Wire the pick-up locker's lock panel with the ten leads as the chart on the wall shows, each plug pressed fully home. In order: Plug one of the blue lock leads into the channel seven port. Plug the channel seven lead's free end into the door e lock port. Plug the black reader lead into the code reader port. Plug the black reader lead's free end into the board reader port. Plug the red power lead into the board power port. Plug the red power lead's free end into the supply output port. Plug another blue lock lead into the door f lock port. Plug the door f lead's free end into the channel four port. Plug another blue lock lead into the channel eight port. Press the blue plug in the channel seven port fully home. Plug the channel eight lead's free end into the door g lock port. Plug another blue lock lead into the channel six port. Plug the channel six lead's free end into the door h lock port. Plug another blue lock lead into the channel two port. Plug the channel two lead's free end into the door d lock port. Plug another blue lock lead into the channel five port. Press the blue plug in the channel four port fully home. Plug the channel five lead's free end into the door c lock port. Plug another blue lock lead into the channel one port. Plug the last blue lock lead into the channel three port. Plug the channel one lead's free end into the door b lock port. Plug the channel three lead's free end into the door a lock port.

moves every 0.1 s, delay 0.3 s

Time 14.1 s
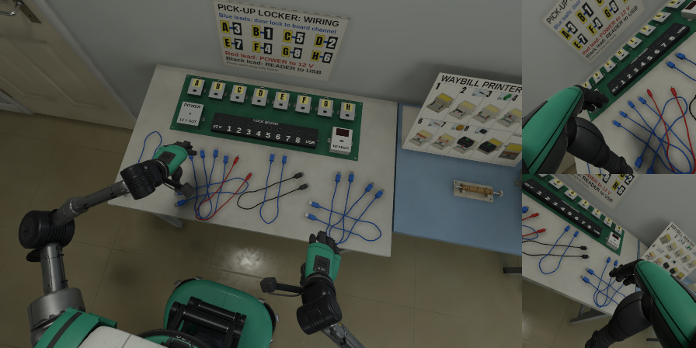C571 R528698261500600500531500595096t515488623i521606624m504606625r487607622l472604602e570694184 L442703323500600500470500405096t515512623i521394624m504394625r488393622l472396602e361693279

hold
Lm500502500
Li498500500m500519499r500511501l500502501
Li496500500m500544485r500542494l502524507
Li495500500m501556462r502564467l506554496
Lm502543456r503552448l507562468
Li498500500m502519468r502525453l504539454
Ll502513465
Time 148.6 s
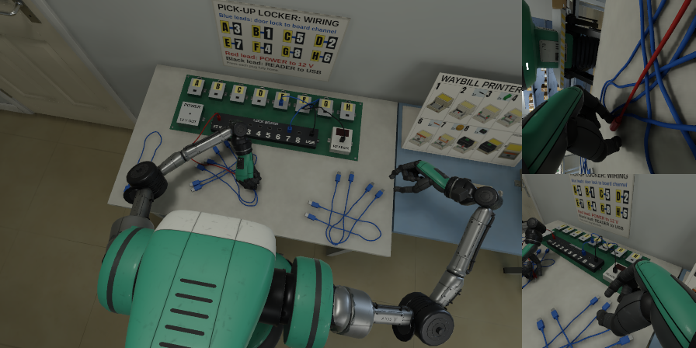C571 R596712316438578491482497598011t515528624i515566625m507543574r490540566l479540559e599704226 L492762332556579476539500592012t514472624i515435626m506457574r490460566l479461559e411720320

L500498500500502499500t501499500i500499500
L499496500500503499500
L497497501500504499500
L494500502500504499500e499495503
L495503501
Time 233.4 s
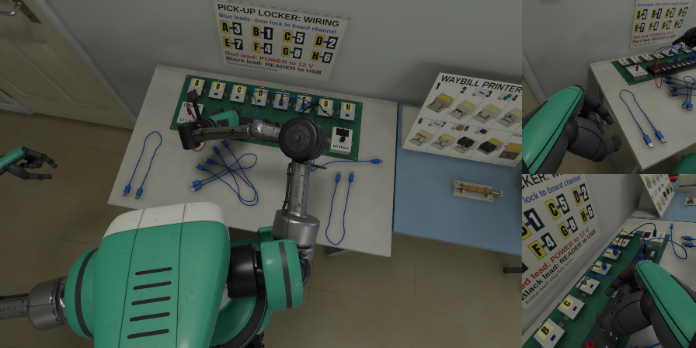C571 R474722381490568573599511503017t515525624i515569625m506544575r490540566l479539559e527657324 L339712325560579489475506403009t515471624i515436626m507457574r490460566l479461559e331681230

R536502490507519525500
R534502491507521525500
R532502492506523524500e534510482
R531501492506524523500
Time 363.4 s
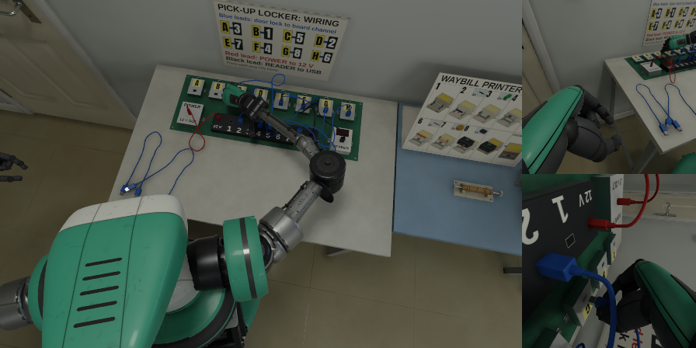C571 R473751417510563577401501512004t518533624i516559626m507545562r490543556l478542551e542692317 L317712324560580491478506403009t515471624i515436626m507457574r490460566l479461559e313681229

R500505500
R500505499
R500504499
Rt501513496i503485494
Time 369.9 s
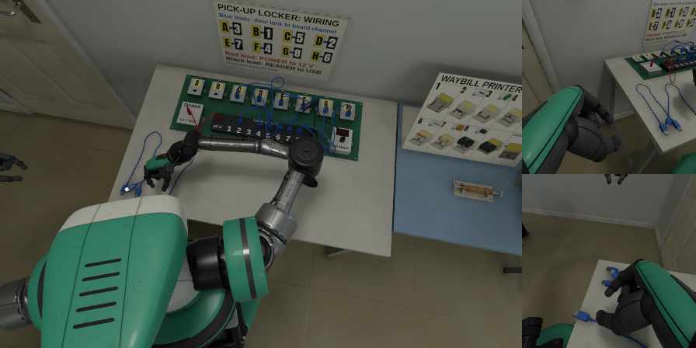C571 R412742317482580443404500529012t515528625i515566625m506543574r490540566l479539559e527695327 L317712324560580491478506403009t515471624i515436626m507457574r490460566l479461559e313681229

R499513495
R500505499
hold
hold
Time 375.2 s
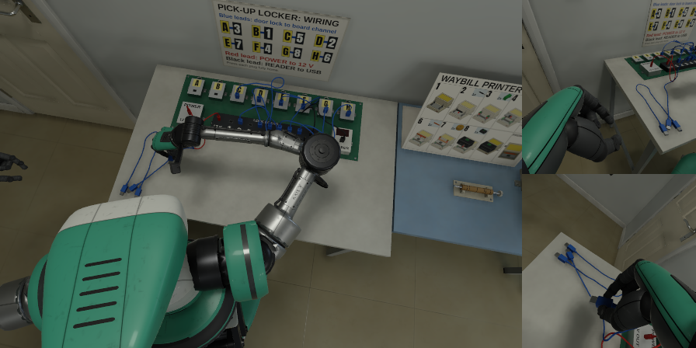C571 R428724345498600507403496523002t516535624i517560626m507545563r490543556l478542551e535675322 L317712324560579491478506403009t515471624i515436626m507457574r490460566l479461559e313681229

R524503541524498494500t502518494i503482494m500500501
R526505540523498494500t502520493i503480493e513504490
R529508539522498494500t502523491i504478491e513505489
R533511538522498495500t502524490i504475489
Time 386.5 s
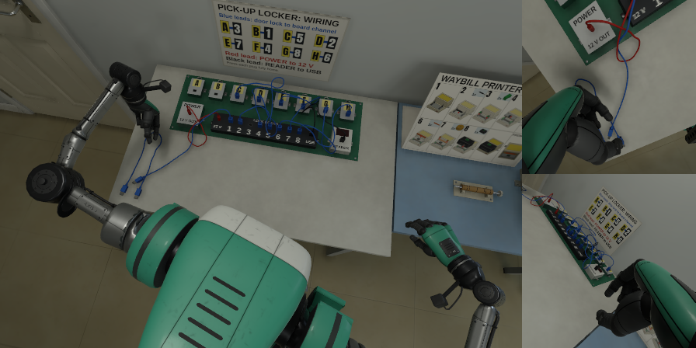C571 R604714276480592534465461585012t515528624i515566626m506544574r490540566l479539560e586692168 L408720354493561421504421439017t515476624i515430626m506457574r490460566l479461559e371679305

R517498466489502518500 L486512485505494528500e501479496
R518498465489502517500 L485515483509495531500e503473496
R516498467491502513500 L485519483512497531500e507471499
R512498473493501509500 L487523485515499529500e511467502
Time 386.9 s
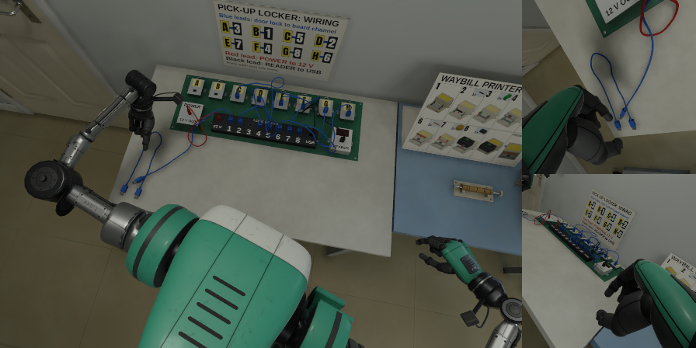C571 R609713264460588524477465591012t515528624i515566626m506544574r490540566l479539560e586691168 L402723349479558422537430438017t515476624i515430626m506457574r490460566l479461559e371674304

R509500479495500507500 L489528486518502527500e515470508
R505500487497500504500 L491533488519505523500e517477514
L493535489519506518500e518486518
R501500499499500500500 L492535489517507512500e519491519
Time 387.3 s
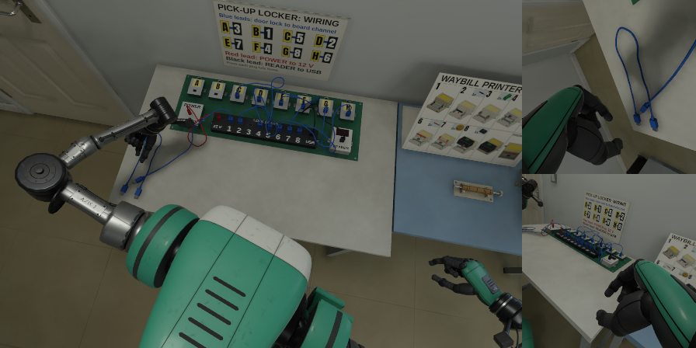C571 R614712252447583516484471594012t515528624i515566626m506544574r490540566l479539560e586691168 L396733344455559433561466429018t515476624i515430626m506457574r490460566l479461559e376662305

R500500501 L492533490514506508500e515497518
L491527491508504504500e509504513
L491523492
L493515495501500500500
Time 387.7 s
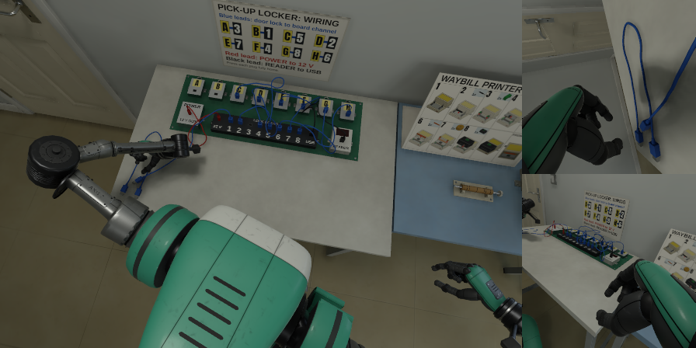C571 R615712251446583515485473595012t515528624i515566626m506544574r490540566l479539560e586691168 L392747340437561453558497418018t515476624i515430626m506457574r490460566l479461559e382658313

hold
hold
L500499500
hold
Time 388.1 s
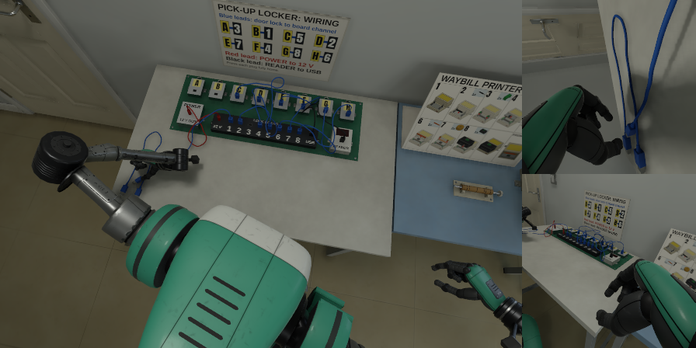C571 R615712251446583515485473595012t515528624i515566626m506544574r490540566l479539560e586691168 L390754338435562455557500418018t515476624i515430626m506457574r490460566l479461559e383661315

hold
L495507497t500497500i500505500
L490515494i500504499
L488520492t500489498i501512497m500500498r500500498l500500498
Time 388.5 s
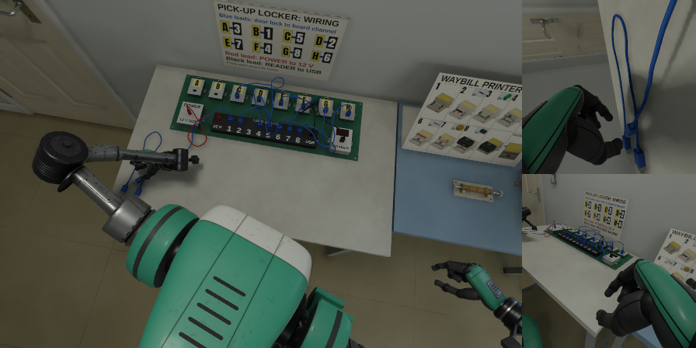C571 R615712251446583515485473595012t515528624i515566626m506544574r490540566l479539560e586691168 L390754338435562455557500418018t515476624i515430626m506457574r490460566l479461559e383661315

L489519493500501500500t500497500i500501500m500499500r500500501l501500500
L491515494t500494499i500507499m500500499r500500499
L494511496t500503501i499496501m500500501r500500501l500500501
L497506498
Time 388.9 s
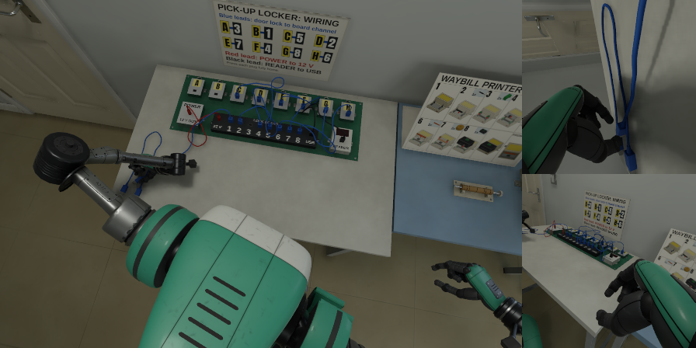C571 R615712251446583515485473595012t515528624i515566626m506544574r490540566l479539560e586691168 L386760336435562455557500418007t515470623i516438624m507457573r490460565l479461559e382663315

Lt500504501i499495501
Li499494502
Lt501503501
Lt501503501i499493502
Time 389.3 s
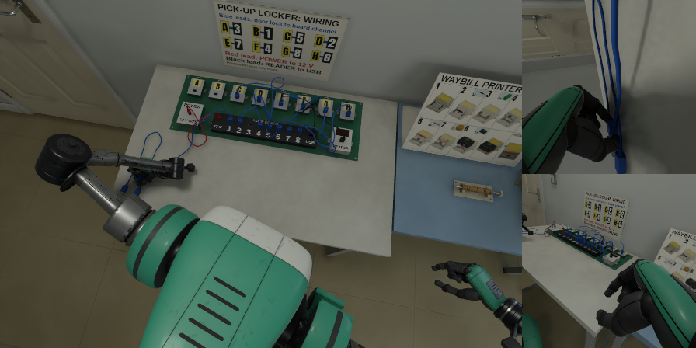C571 R615712250446583515485473595012t515528624i515566626m506544574r490540566l479539560e586691168 L384763335434561456556501417007t514470624i516439624m507457574r490460566l479461559e381665316

R499499500 Li499492502
hold
L499501499499502500500t502501500i499491501
L499499500499503500500i499491501
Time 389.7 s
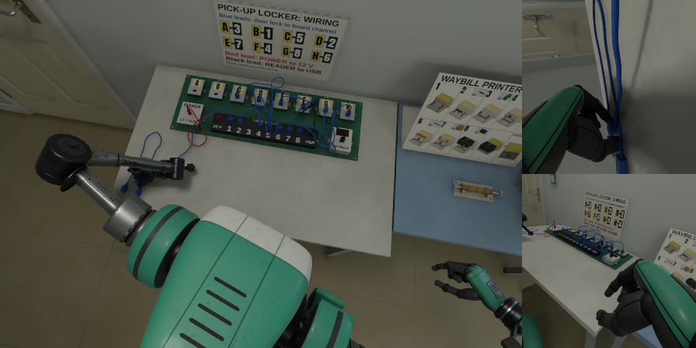C571 R615712250446583515485473595012t515528624i515566626m506544574r490540566l479539560e586691168 L384763335434561456556501417010t514472625i515438625m507457574r490460566l479461559e381665316

L501497502499504500500t502500500
L503497503499504500500i500500501
L503500502t501499500i500504500
L502503501500501500500t500499500i501505499
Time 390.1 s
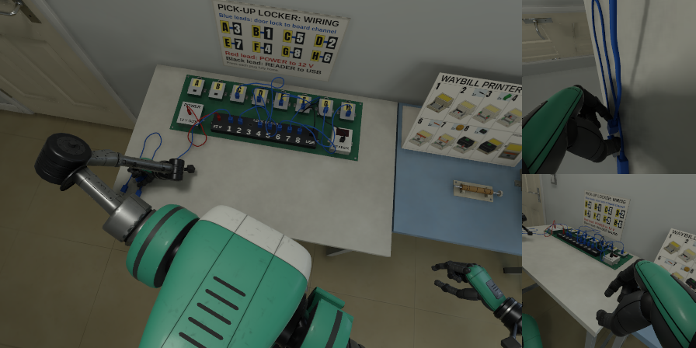C571 R615712251446583515484473595012t515528624i515566626m506544574r490540566l479539560e586691168 L384762335433561458553500415015t515473625i515430626m507457574r490460566l479461559e382664316

L500503500t499499500
L500502500t500499500
L500502500t500498500i500502500
hold
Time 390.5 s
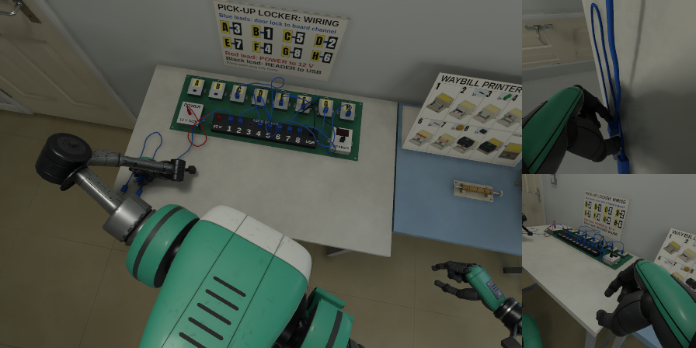C571 R615712251446583515485473595012t515528624i515566626m506544574r490540566l479539560e586691168 L385763336431560459551500414013t515473625i515433626m507457574r490460566l479461559e382665316

hold
Lt501499499i500503499
Lt501495500i501505500
Lt501494500i501506500
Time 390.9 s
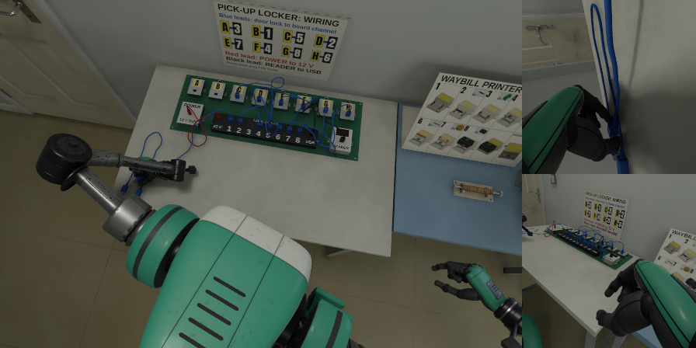C571 R615712250446583515485473595012t515528624i515566626m506544574r490540566l479539560e586691168 L385763336431560459551500414011t514471625i515434626m507457574r490460566l479461559e382666316

Lt501496500
Lt500495500i501508500
Lt500495500i501509499
Li501510499
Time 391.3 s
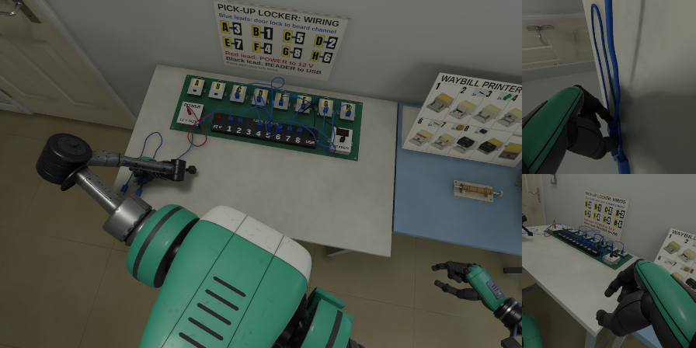C571 R615712250446583515485473595012t515528624i515566626m506544574r490540566l479539560e586691168 L385763336431560460551500414006t515467625i515435626m507457574r490460566l479461559e382666316

Lt501495500i502512499
Lt501495498i502512497
Lt502485494i504521492m500500498r500500498l500500498
Lt503477490i506529487m500500497r500500497l501500497
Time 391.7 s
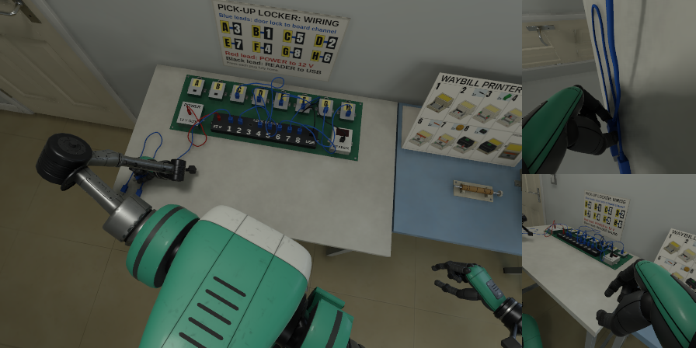C571 R615712251446583515485473595012t515528624i515566626m506544574r490540566l479539560e586691168 L385762336431560460551500414001t515464625i515438628m507457574r490460566l479461559e382666316

Lt503475489i506530486m500500497
Lm500500497r500500497l501499497
Lm500500497r500500497
Lm500500497l500500498
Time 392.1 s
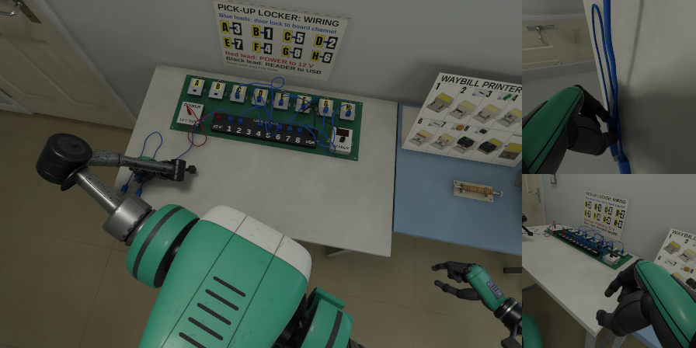C571 R615712251446583515485473595012t515528624i515566626m506544574r490540566l479539560e586691168 L385762336431560460551500414000t515462624i515440627m507457572r490460564l479461557e382666316

Lm500500497r500500497l500500498
Lt502483494i504522492r500500498
Lt500495498i501507498m500500501r500500501l500499500
Lt500501500i500499500l500500501
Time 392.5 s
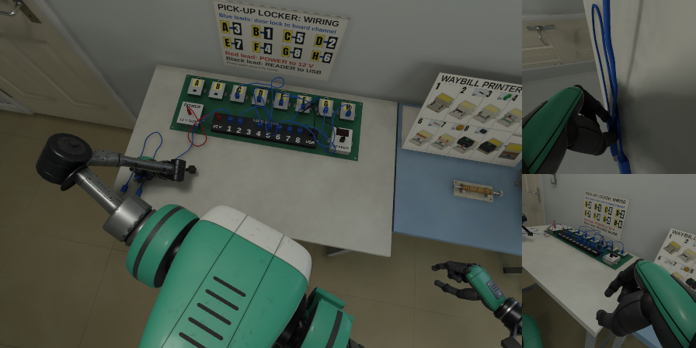C571 R615712251446583515485473595012t515528624i515566626m506544574r490540566l479539560e586691168 L385762336431560460551500414000t515461624i515440627m507456568r491460560l479460554e382666316

Lt500501500i500499500
Lt500501500i500498500
Lt500502500i500498500
Lt500506500i499494499m500500501r500500501l500500501
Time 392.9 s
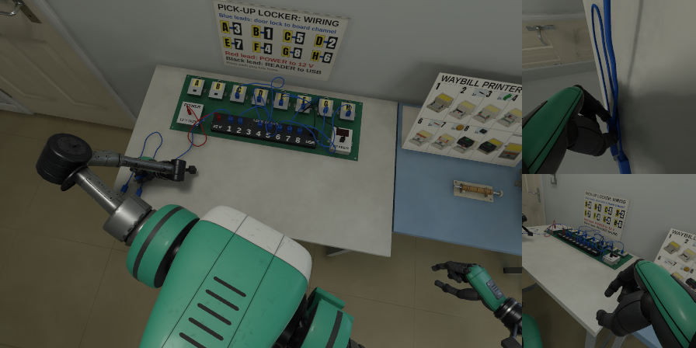C571 R615712250446583515485473595012t515528624i515566626m506544574r490540566l479539560e586691168 L385762336431560460551500414002t515464624i515438627m507456569r491460561l479460554e382666316

Lt500513499i499489498m500500502r500500502l500500502
Lt500511500i500488498
Lt500507500i500489499m499500502r500500502l500500502
Lm499500502r500500502l500500502
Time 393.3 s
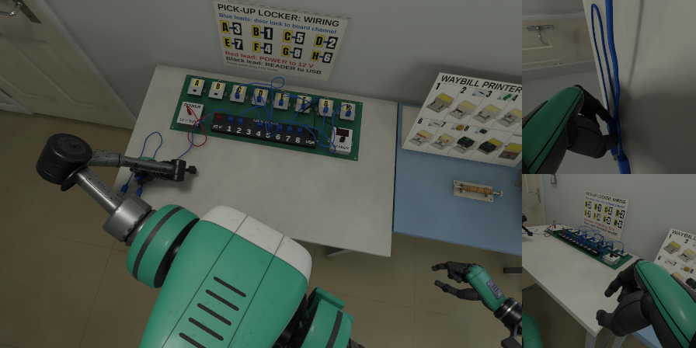C571 R615712250446583515485473595012t515528624i515566626m506544574r490540566l479539560e586691168 L385763336431560459551500414009t515469624i515436625m507456570r491460562l479460555e382666316

Li500497501m500500503r499500503l500501503
Li500501501
hold
Li501503501
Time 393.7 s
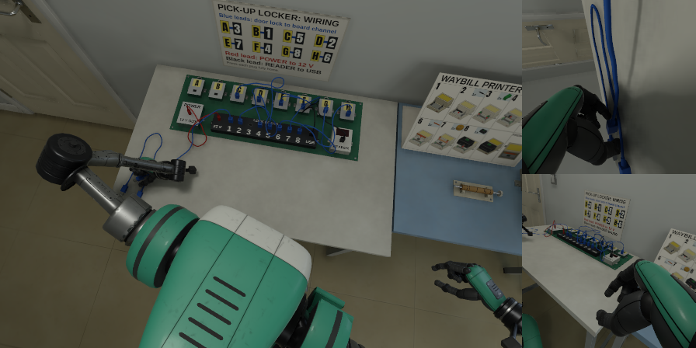C571 R615712250446583515485473595012t515528624i515566626m506544574r490540566l479539560e586691168 L385763336431560459551500414019t514476624i515427624m506456572r491460564l478460558e382666316

Lt501496500i501503500
Lt502488498i502510499m500500498r500499498l501500498
Lt502481496i503517496m500500497r500500497
Lt502485496i502515496m500500497l501499497
Lt501493498i501509498m500500497r500500497
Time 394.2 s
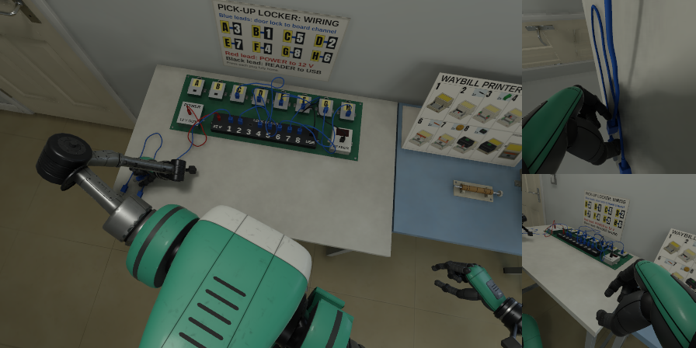C571 R615712251446583515485473595012t515528624i515566626m506544574r490540566l479539560e586691168 L385763336431560460551500414019t514476624i514428625m507456574r490460566l478461560e382666316

Lt500503502i500499501m500500497r500500497l501499497
Lt500509503i500493502m500500497l500500498
L500500499m500500499r500499499l500500499
L499497499t500510501m499500502r500499502l500500502
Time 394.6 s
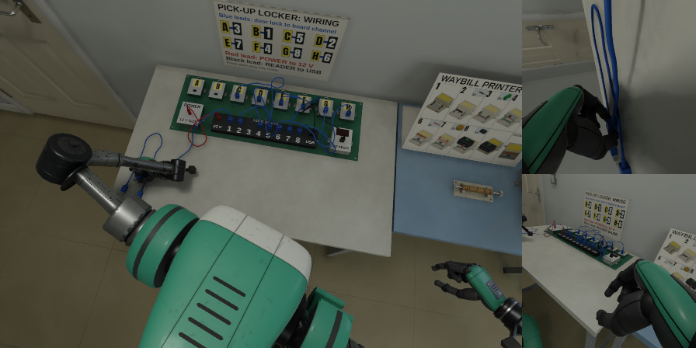C571 R615712251446583515485473595012t515528624i515566626m506544574r490540566l479539560e586691168 L385763336431560460551500414000t515462622i516438623m507456570r490460562l479460556e382666316

L499493500m499500503r500499503
L499486500i499499500m500500506r500500505l500501504
L500481500t500502500m500501503r500501503
L500480500m500500502r500500502
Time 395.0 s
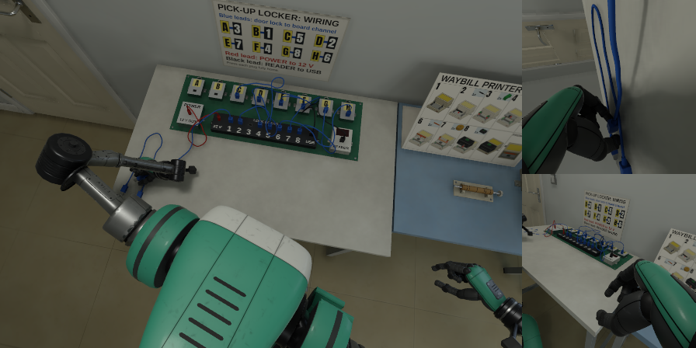C571 R615712251446583515485473595012t515528624i515566626m506544574r490540566l479539560e586691168 L385762335432560459551500414014t515472624i516431625m506456569r490459562l479460556e382664316

L500483500t500501500m500500501r500500501
L500489501
hold
hold
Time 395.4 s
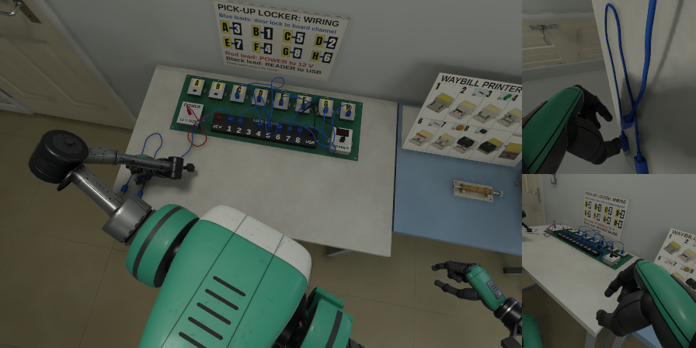C571 R615712250446583515485473595012t515528624i515566626m506544574r490540566l479539560e586691168 L385755335432561459551500414017t515475624i515431625m506457573r490460566l478461559e384655313

hold
L500489500500499500500
L500478500500496500500e507479491
L501474499501488499500
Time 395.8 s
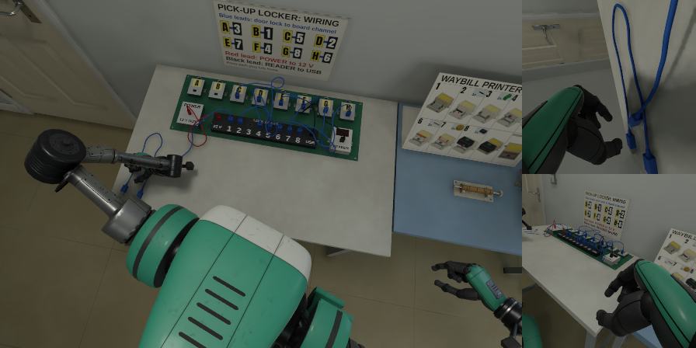C571 R615712251446583515485473595012t515528624i515566626m506544574r490540566l479539560e586691168 L385753336432561459551499414017t515476624i515431625m506457574r490460566l478461559e385654313

L502478498502480498500
L504486494503473497500
L506493490503469496500
L506502489504469497500
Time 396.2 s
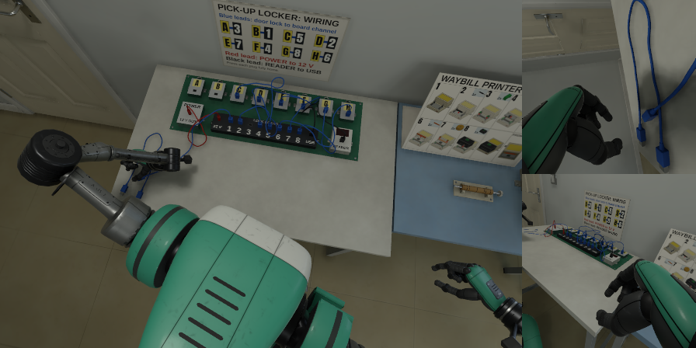C571 R615712250446583515485473595012t515528624i515566626m506544574r490540566l479539560e586691168 L386744335440562450564500423017t515476624i515431625m506457574r490460566l478461559e386648309

L504509490505472498500
L500516491504478498500
L498519492503485499500
L497519491502492499500
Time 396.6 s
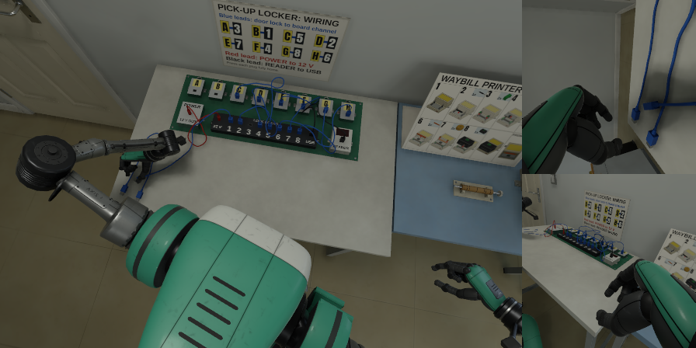C571 R615712251446583515485473595012t515528624i515566626m506544574r490540566l479539560e586691168 L389744331464568436588500452017t515476624i515431625m506457574r490460566l478461559e383651308

L497517491
L498510495
hold
L500500500
